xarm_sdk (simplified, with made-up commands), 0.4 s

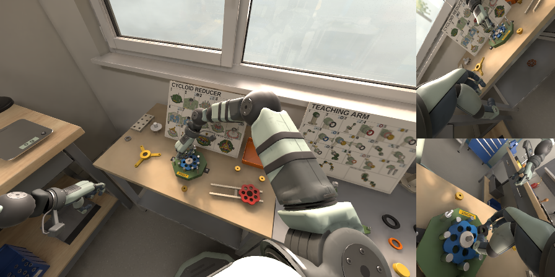R 544 -107 75, 1 1 -100, -24 97 1, 11, tips 15 23 91, 15 54 92, 6 37 52, -8 36 47. L 461 230 121, -1 0 -100, -70 71 0, 18, tips 13 -18 91, 14 -61 92, 5 -36 62, -8 -34 55. Base. Head -24 47. Camera 127 -31 648, 62 -28 -74, -41 -91 0
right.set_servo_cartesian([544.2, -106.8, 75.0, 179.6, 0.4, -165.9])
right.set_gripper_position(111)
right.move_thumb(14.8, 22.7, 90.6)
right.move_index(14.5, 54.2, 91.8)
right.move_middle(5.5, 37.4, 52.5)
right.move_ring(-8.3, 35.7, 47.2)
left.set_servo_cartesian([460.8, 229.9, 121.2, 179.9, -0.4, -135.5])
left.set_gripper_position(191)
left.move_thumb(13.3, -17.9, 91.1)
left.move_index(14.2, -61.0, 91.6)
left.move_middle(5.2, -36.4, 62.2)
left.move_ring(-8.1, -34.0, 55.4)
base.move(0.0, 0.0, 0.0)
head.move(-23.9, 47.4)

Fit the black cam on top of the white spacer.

right.set_servo_cartesian([549.6, -117.0, 52.7, 179.7, 0.5, -158.5])
right.set_gripper_position(0)
right.move_thumb(15.1, 28.3, 88.8)
right.move_index(15.8, 47.6, 89.2)
right.move_middle(5.5, 37.5, 52.4)
right.move_ring(-8.3, 35.7, 47.1)
left.set_servo_cartesian([460.8, 230.2, 121.0, 179.9, -0.4, -135.5])
left.set_gripper_position(189)
left.move_thumb(13.3, -17.6, 91.1)
left.move_index(14.2, -61.1, 91.6)
left.move_middle(5.2, -36.4, 62.3)
left.move_ring(-8.2, -34.0, 55.5)
base.move(0.0, -0.1, 0.0)
